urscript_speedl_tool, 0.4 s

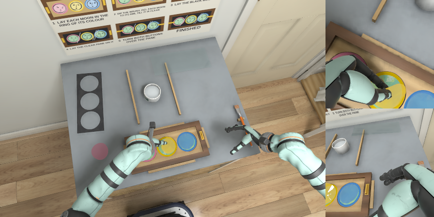R 295 836 206, -74 63 -23, 5 39 92, 81, tips 13 -10 103, 18 89 104, 3 90 105. L 60 936 216, 82 56 14, 57 -79 -22, 0, tips 13 -33 105, 14 -44 106, 5 -37 59. Base. Camera 980, 6 93 36, 100 -6 0

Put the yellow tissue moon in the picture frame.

speedl(in_tool([0.000, 0.000, 0.000, 0.00, 0.00, 0.00]), a=5) # right
rq_move(0) # right
set_thumb([0.000, 0.000, 0.000]) # right
set_index([0.000, 0.000, 0.000]) # right
set_middle([0.000, 0.000, 0.000]) # right
speedl(in_tool([-0.001, -0.012, -0.001, 0.00, 0.00, 0.00]), a=5) # left
rq_move(255) # left
set_thumb([0.000, 0.000, 0.000]) # left
set_index([0.000, 0.000, 0.000]) # left
set_middle([0.000, 0.000, 0.000]) # left
set_base([0.000, 0.000, 0.000])
